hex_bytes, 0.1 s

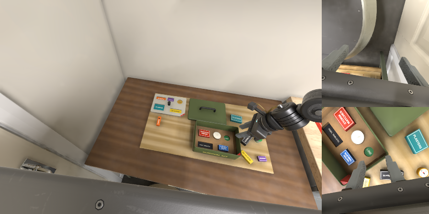R 367 600 284, -27 94 19, 58 0 82, 43. L -270 1094 -18, 1 100 9, -94 -2 33, 110. Camera 1519, 0 82 57, 100 0 0

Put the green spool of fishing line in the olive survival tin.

7098987DD7C48098B99B5800800800800800800000
